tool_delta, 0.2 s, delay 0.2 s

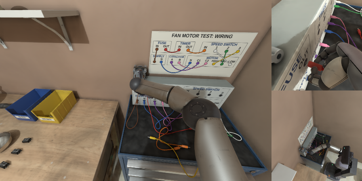R 76 436 528, -13 72 68, 93 32 -16, 1, tips 12 29 90, 15 48 92, 6 38 53, -8 36 47. Base. Head 6 38. Camera 1529, 0 61 79, 100 0 0

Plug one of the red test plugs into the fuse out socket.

R505500501479509481499t503513493i503486491m500500500 B500500500 E500500
